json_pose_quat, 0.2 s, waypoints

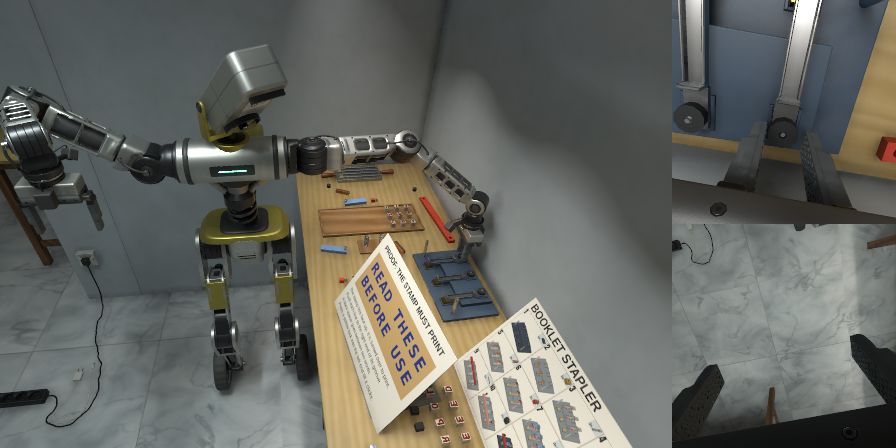R 317 -340 421, 0 0 -100, 0 100 0, 110. L 138 732 65, 0 0 -100, -100 5 0, 31. Base. Camera 1096 109 1009, -77 14 -63, 15 99 4
{"right": {"position": [0.317, -0.340, 0.421], "rotation": [0.000, 0.000, -1.000, 0.000], "gripper": 0.110}, "left": {"position": [0.138, 0.732, 0.065], "rotation": [0.001, -0.691, 0.723, 0.001], "gripper": 0.031}, "base": [0.000, 0.000, 0.000]}

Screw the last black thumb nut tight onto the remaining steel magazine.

{"left": {"position": [0.138, 0.732, 0.062], "rotation": [0.001, -0.831, 0.557, 0.002]}}
